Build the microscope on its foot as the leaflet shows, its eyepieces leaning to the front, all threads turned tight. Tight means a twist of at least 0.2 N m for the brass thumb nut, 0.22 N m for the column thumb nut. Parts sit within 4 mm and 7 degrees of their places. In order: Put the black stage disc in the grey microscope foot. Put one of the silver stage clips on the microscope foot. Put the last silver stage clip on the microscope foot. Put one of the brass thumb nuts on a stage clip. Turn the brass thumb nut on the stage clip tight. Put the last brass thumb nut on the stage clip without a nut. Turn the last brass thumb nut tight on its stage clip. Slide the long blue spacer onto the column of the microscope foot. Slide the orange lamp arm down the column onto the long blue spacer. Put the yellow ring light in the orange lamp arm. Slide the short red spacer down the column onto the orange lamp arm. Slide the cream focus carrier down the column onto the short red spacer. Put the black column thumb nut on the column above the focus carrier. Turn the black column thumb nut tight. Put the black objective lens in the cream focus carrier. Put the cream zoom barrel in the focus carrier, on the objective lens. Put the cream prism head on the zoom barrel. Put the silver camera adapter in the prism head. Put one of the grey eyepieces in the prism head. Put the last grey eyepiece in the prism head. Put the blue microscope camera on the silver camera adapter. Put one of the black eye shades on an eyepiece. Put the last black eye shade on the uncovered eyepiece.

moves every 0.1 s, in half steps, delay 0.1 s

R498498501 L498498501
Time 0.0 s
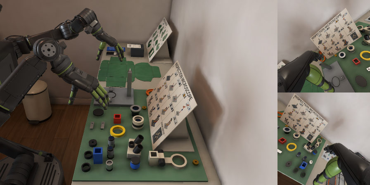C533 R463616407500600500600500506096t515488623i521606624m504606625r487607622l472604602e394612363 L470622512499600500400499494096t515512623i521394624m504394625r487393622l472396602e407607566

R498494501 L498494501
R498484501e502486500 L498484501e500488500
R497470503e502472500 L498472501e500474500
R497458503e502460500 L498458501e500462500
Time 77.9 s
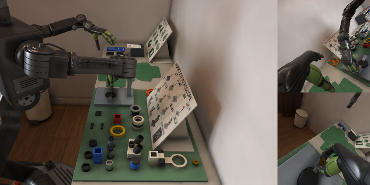C533 R469681546500600500487500599019t515530624i524562625m506565625r490540566l479539559e492606453 L455633583544587476424550540096t515512623i521394624m504394625r487393622l472396602e354616570

R503498497500564500500t502520494i498491497m500491496
R502496499500574498500t502517494r500500497l501501497
R502496499502580499500i499490497m499489496r500500497l501501497
R502496499502592499500
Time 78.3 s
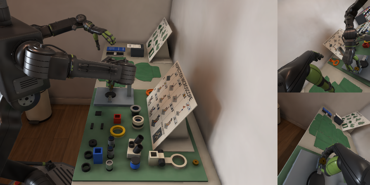C533 R468682546499600500533500594017t516532623i524563625m506565625r490540562l479540556e490613454 L455633583544587476424550540096t515512623i521394624m504394625r487393622l472396602e354617570

R502496499500606500500t500516495i498489497r500500497l500500498
R503496497500614500500i498490497r500500497l500500498e441536566
R503496497499614498500
R501496496499614498500t500518494r500501497l500501498e423522576
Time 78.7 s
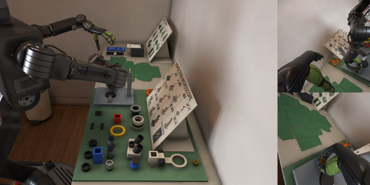C533 R469682546499600501591500542017t516531624i524561625m506563625r490540559l479540553e478621466 L455633583544587476423550540096t515512623i521394624m504394625r487393622l472396602e354616570

R501496494498614500500
R500496492498610500500e418490578
R500496492498606500500t501516495i499493498m500493497r500501499l500501499e422462578
R497496493498572500500t500507498i499497499m500497499e444466555
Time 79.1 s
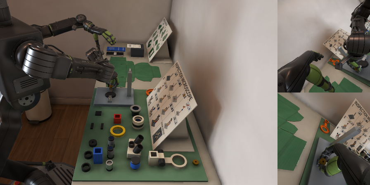C533 R469682547500600501589501455017t516531624i524561625m506564625r490541557l478541551e462619482 L456633583544587476424550540096t515512623i521394624m504394625r487393622l472396602e354616570

R497496493498530500500t500499500i500501500m500501500r500500501l500500501
Rt499497500i500502500m500503500r500499501l500499501
R499496494t499495500i500504500m500504500
Rm500504500
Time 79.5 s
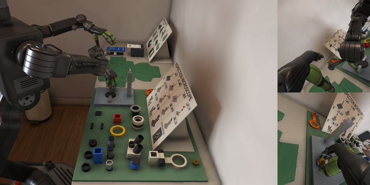C533 R469681546500600500586500449025t516527624i524565625m506567625r491541558l478541552e459618485 L455633582544587476424550541096t515512623i521394624m504394625r487393622l472396602e354617570

Rm500502500
Ri500503500r500500502l501500502
R500498498502496500500t500499500m500501500r500500504l500500502
R500496498502464500500r500499504l501499505
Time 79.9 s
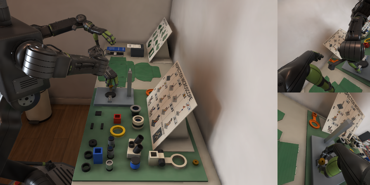C533 R469681546500600501587501451028t516525624i524568625m506569625r491540559l478540554e459618484 L455633583544587476424550540096t515512623i521394624m504394625r487393622l472396602e354617570

R501498496502422500500t499499500i499501500r500498503l500499504
R503498495500396498500r500500502l500500503e583488443
R503498497500388500500i500501500r500500502l500500502
R500496498500388500500i500501500l500500502e579470434
